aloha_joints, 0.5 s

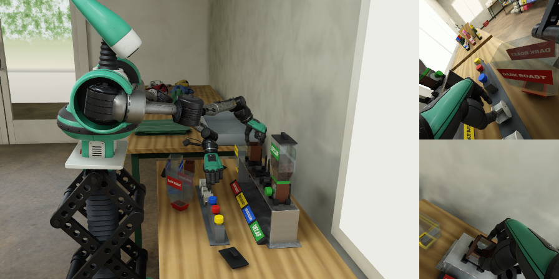R joints 82 -16 -87 37 51 -57 65, 614 188 966, 0 18 -98, 100 2 0, 28, tips 16 16 124, 15 73 125, 6 45 62, -10 43 56, -22 41 51. L joints 56 47 -81 100 92 -45 -50, 392 54 825, 0 -6 -100, -1 100 -6, 7, tips 15 -31 124, 15 -63 125, 7 -43 74, -10 -40 66, -22 -39 59. Torso joints 316. Base. Camera 196 -1385 1484, 13 95 -30, 99 -13 2
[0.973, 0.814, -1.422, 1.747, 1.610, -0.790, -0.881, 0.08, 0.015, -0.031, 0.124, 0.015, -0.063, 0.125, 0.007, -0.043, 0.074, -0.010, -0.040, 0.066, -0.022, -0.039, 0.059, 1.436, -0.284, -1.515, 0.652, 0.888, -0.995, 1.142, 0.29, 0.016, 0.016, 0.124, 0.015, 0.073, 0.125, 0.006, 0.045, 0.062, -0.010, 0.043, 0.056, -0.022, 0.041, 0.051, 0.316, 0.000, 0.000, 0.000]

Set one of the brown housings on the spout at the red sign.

[0.973, 0.813, -1.421, 1.747, 1.611, -0.790, -0.882, 0.08, 0.014, -0.030, 0.124, 0.015, -0.063, 0.125, 0.006, -0.043, 0.075, -0.010, -0.040, 0.066, -0.021, -0.039, 0.059, 1.403, -0.301, -1.526, 0.612, 0.867, -0.958, 1.143, 0.32, 0.016, 0.014, 0.125, 0.015, 0.076, 0.126, 0.006, 0.045, 0.063, -0.010, 0.043, 0.055, -0.021, 0.041, 0.051, 0.316, 0.000, 0.000, 0.000]
